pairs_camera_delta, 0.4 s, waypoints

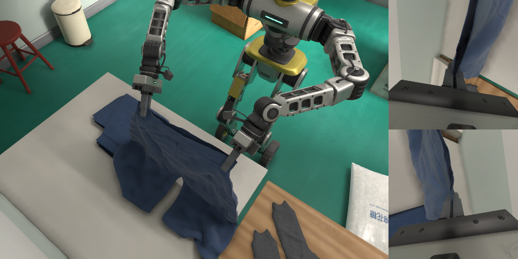R -168 -55 972, -14 99 7, -38 1 -93, 3. L 95 112 866, -54 81 23, 38 -1 92, 3. Base. Camera 1052, 2 -57 -82

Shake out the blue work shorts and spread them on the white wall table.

R: position x=+0 y=-1 z=-1 rotation rx=+0.0 ry=+0.0 rz=+0.1 grip=-3 | L: position x=+0 y=-1 z=-1 rotation rx=+0.0 ry=+0.0 rz=+0.1 grip=-3 | base forward=+0 left=+0 turn_left=+0.0
